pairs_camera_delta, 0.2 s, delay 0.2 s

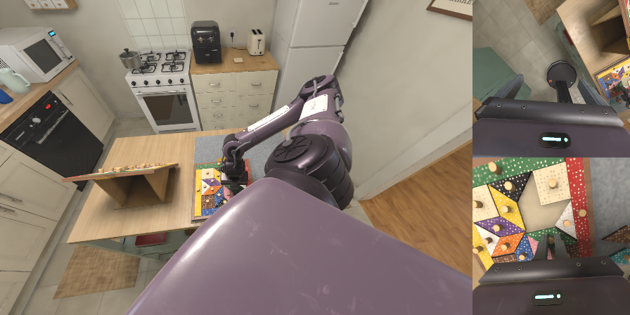R -7 129 735, 0 47 88, 100 1 -1, 13. L -504 173 201, 0 61 79, 54 -66 51, 110. Base. Head -57 52. Camera 718, 0 -61 -79

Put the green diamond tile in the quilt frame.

R: position x=+1 y=+1 z=+1 rotation rx=+0.0 ry=-0.1 rz=+0.0 grip=-5 | L: position x=+1 y=-1 z=+0 | base forward=+0 left=+0 turn_left=+0.0
